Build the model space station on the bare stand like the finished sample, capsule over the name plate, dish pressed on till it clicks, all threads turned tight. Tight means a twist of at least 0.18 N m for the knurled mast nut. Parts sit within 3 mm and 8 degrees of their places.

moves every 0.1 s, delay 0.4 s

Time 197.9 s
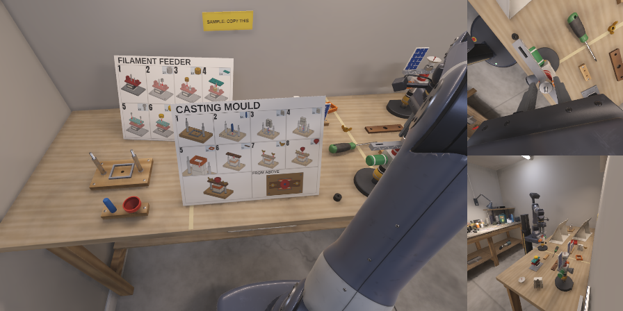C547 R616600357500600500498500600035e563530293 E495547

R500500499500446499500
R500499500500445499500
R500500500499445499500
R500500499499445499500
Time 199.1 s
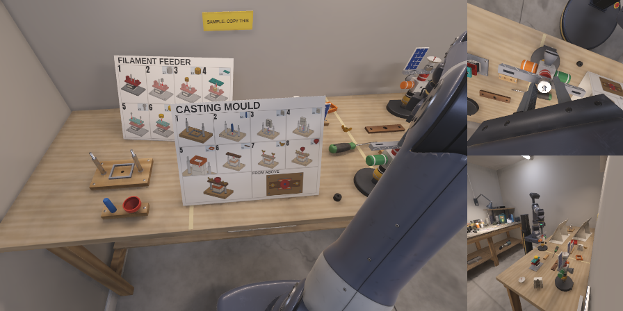C547 R616600357500600500449500414035e563530293 E495547

R500500499500446500500
R500500500500458499500
R500500500500478499500
R500499500500494500500
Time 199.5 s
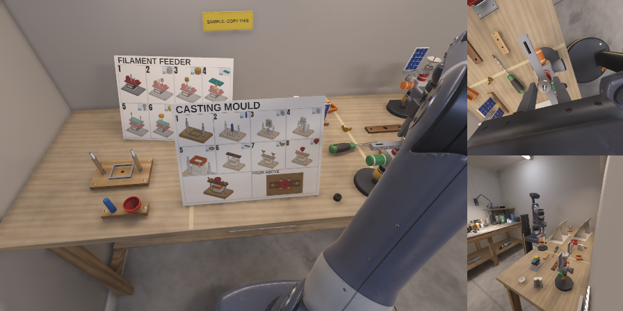C547 R616599357500600500518500402035e563530293 E495547

hold
hold
R499500499500500500486
hold
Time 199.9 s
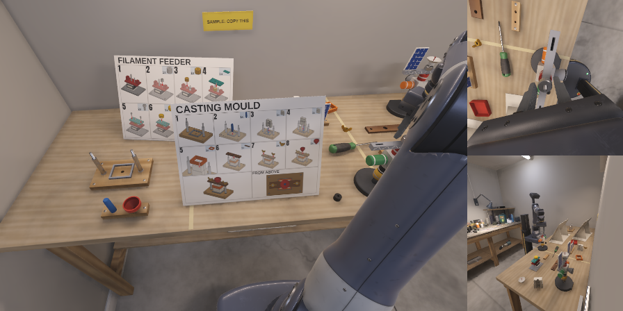C547 R616599357500600500554500416035e563531293 E495547

hold
hold
R500499500500513500500
R500499500500535500496
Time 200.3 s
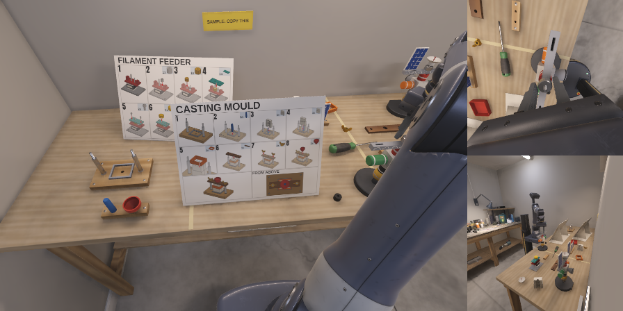C547 R616600357500600500554500416025e563531293 E495547

R500499500501549500500
R500499499501554501500
R500499499501555501500
R500499499500556501500
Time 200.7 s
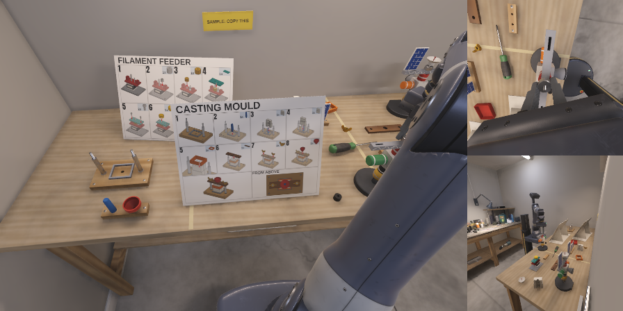C547 R616600357500600500533500406025e563531294 E495547

R500499499500555500500
R500499498501555500500
R499499498501555501500
R499499498500555501500
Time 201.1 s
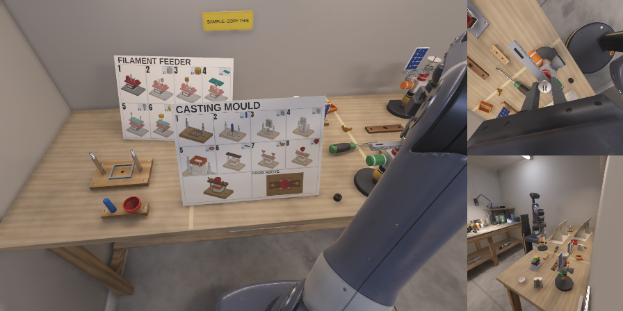C547 R616600357500600500445500417025e563531293 E495547

R499499498500555501500
R499499498500555501500
R499499498500554501500
R498499498500555501500
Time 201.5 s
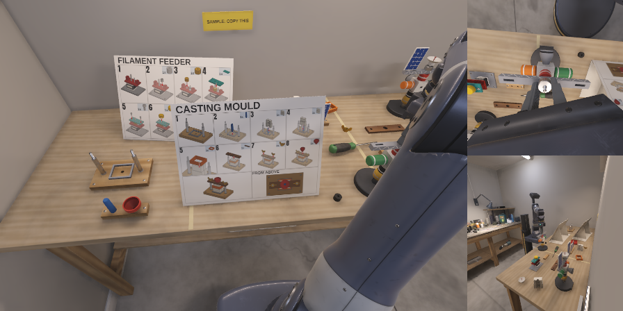C547 R616600357500600500403500474025e563531293 E495547

R498499498501555501500
R498499498501556501500
R498499498501555501500
R498499499501555502500
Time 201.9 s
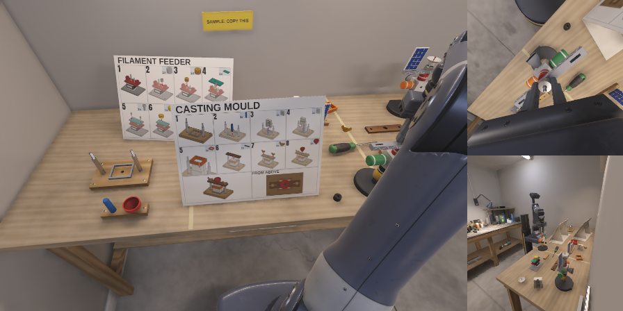C547 R616600357501600500415501553025e563531293 E495547

R498499499501556502500
R498499499501555501500
R497499499501555501500
R497499499501555501500
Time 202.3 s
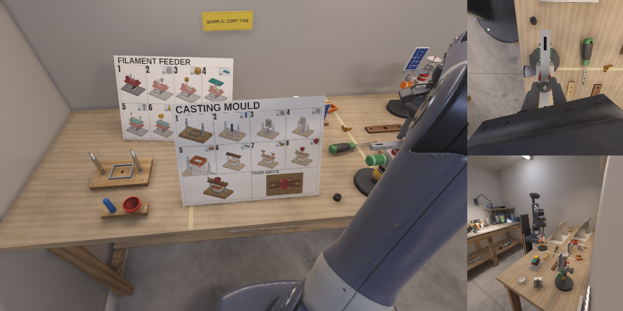C547 R616600357500600500491500600025e563531293 E495547

R498499500501555501500
R498499500501555501500
R498499500501555501500
R498499500501555501500
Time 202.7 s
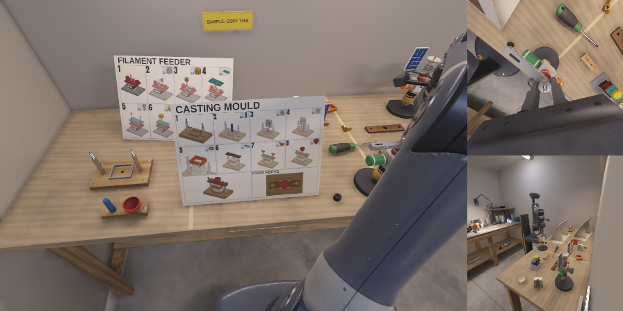C547 R616600357500600500559500580025e563531293 E495547

R498499500501555501500
R498499500501555501500
R498499500501542501500
R499499500500520500500
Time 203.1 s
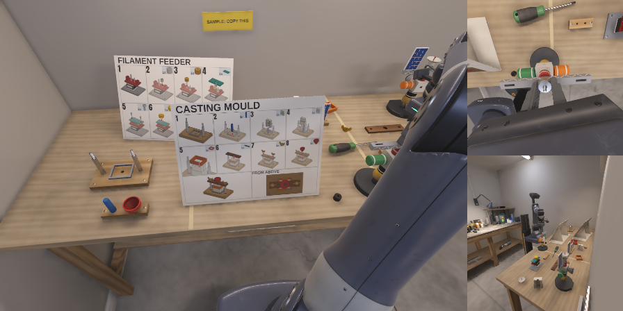C547 R616600357500600500599500511025e563531294 E495547

R499499500500506500500
hold
hold
R499499500500500500510
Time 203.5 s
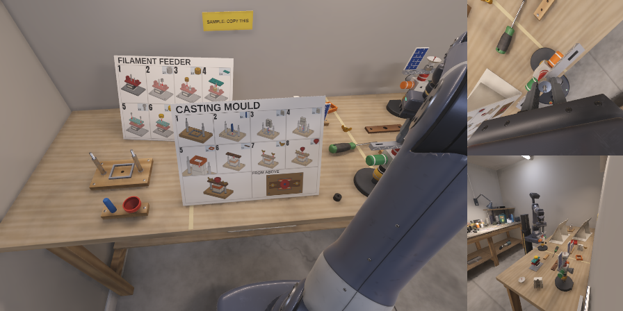C547 R616600357500600500588500453025e563531293 E495547

hold
hold
hold
R500499499500487500500
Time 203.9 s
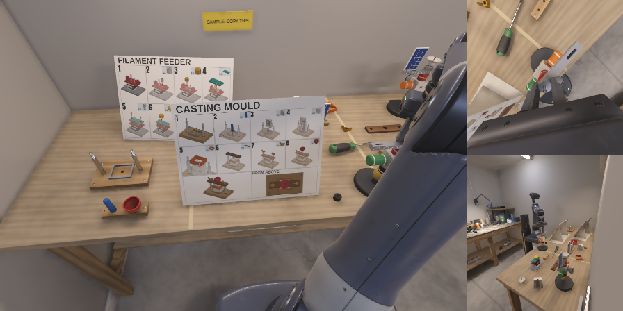C547 R616600357500600500588500453028e563531293 E495547

R500499499500465500500
R500499499500451500500
R499500500500446499500
R499500500500445499500
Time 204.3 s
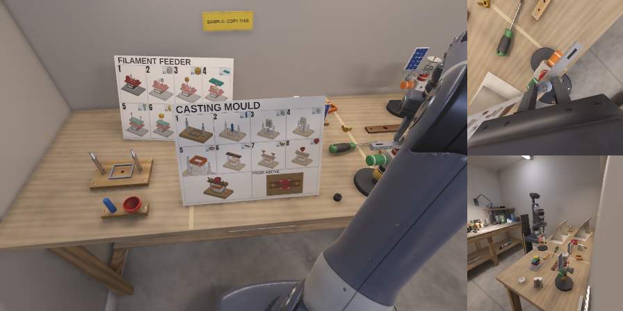C547 R616600357500600500591500459035e563531293 E495547

R500500499500444499500
R500499499500446500500
R500499499499445500500
R500500500499444499500
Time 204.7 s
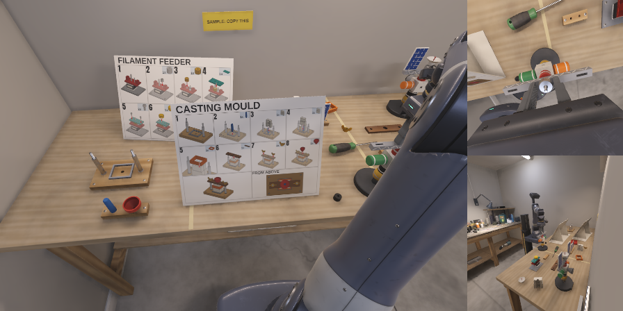C547 R616600357500600500594500535035e563530293 E495547

R500500500500445499500
R499499499500446500500
R500499499500445500500
R500500500500445499500
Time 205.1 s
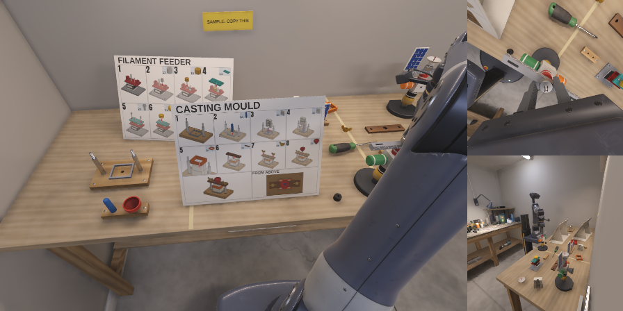C547 R616600357500600500528500596035e563531293 E495547

R500500500499445499500
R499499499499446499500
R500500499500445499500
R500500499500445500500
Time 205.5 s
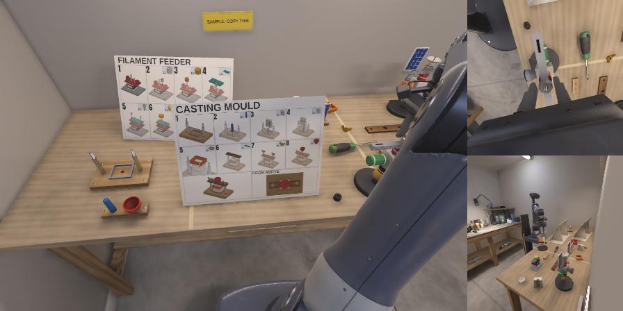C547 R616600357500600500458500591035e563530293 E495547

R500499500499444500500
R500499500500445499500
R499500499500445499500
R499500499500445499500
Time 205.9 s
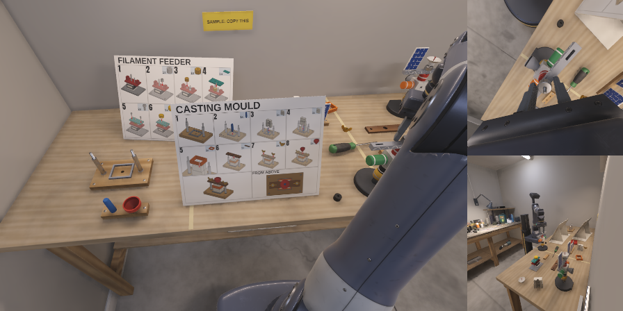C547 R616600357500600500405500531035e563530293 E495547

R500499500499445499500
R500499500499445499500
R500500499500444500500
R499500499500445500500
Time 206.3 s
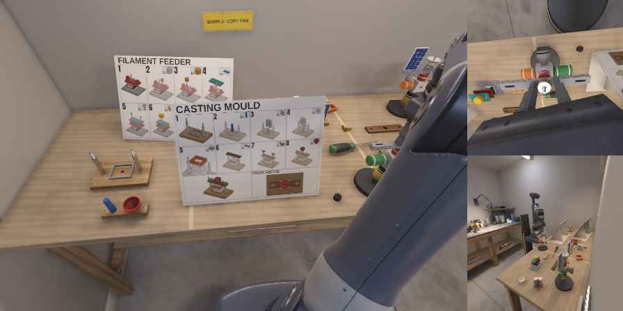C547 R616600357500600500413500451035e563530293 E495547

R500499499500445499500
R500499500500445499500
R500500499500445499500
R500500499500458499500
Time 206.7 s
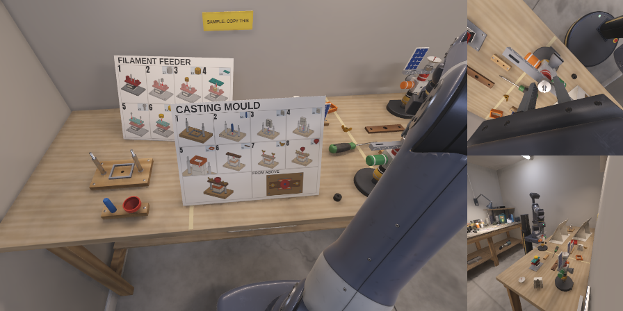C547 R616600357500600500476500403035e563531293 E495547

R499499499500480500500
R499499500500495500500
R500500500
R500500500500500500500
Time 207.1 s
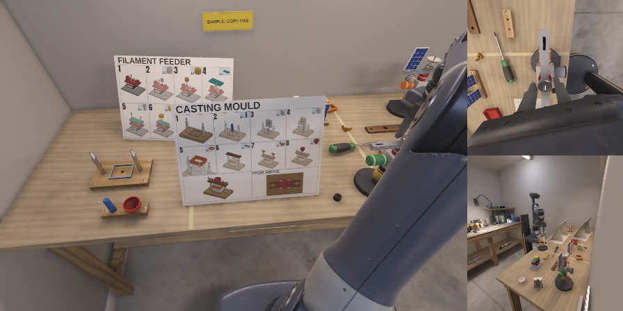C547 R616600357500600500549500413035e563530293 E495547

hold
R500499499500500500486
hold
hold
hold
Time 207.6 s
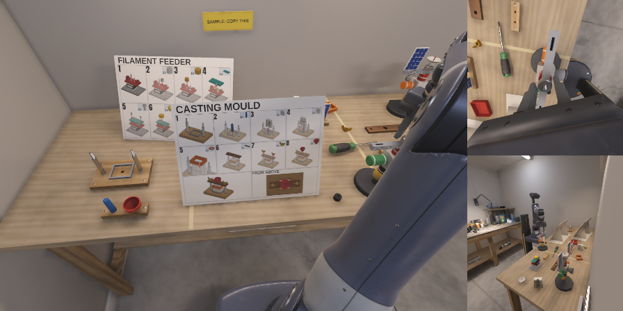C547 R616600357500600500553500415035e563531293 E495547

R499500500500512500500
R499500500500534500500
R500500500500550501500
R500500499501554501500
